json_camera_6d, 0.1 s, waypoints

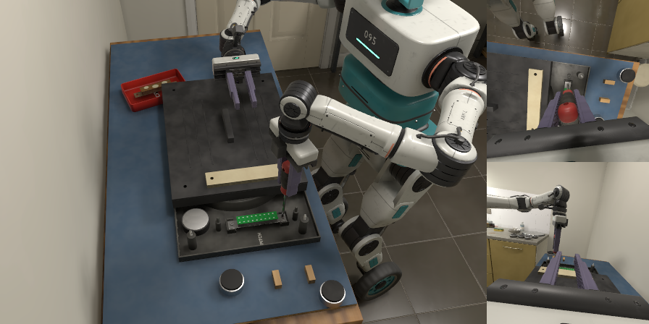R 5 -154 1216, 17 77 -62, -99 12 -12, 32. L 104 53 1113, -1 67 74, 44 67 -60, 32. Base. Camera 1020, 1 -67 -74
{"right": {"position": [0.005, -0.154, 1.216], "rotation": [0.015, -0.631, -0.776, -0.985, 0.124, -0.120], "gripper": 0.032}, "left": {"position": [0.104, 0.053, 1.113], "rotation": [0.899, -0.316, 0.304, 0.439, 0.667, -0.602], "gripper": 0.032}, "base": [0.000, 0.000, 0.000]}

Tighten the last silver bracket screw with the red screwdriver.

{"right": {"position": [0.005, -0.154, 1.216], "rotation": [0.018, -0.632, -0.775, -0.985, 0.124, -0.124], "gripper": 0.032}, "left": {"position": [0.104, 0.053, 1.110], "rotation": [0.997, 0.063, -0.049, -0.079, 0.737, -0.671], "gripper": 0.018}, "base": [0.000, 0.000, 0.000]}
